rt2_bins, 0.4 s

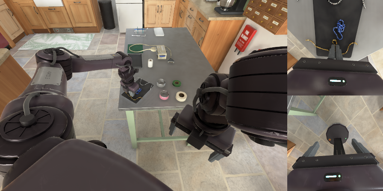R 306 28 294, 0 0 -100, 0 -100 0, 110. L 517 458 16, 14 0 -99, 2 -100 0, 2. Camera 117 51 659, 52 40 -76, 61 -79 0

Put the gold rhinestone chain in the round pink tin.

0 128 128 128 128 128 128 0 128 128 154 128 128 128 255
